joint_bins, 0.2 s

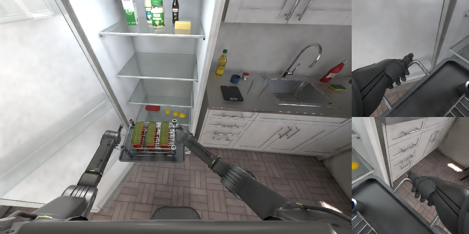R joints 29 7 -51 67 -1 -78 135, 543 -62 38, 30 37 -88, 20 -93 -32, 0, tips 53 81 67, 19 65 86, 4 60 87, -11 57 83, -26 54 73. L joints 15 23 -8 70 7 -61 91, 548 365 35, 29 -37 -88, -23 -92 31, 0, tips 54 -81 67, 19 -66 86, 4 -59 86, -11 -57 83, -26 -55 74. Torso joints 929. Base. Head 0 49. Camera 137 5 756, 66 0 -75, 0 -100 0

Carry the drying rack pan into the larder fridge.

128 128 128 129 128 127 128 0 128 128 128 128 128 128 128 128 128 128 128 128 128 128 128 127 128 128 129 128 128 128 0 128 128 128 128 128 128 128 128 128 128 128 128 128 128 128 128 128 128 128 128 128
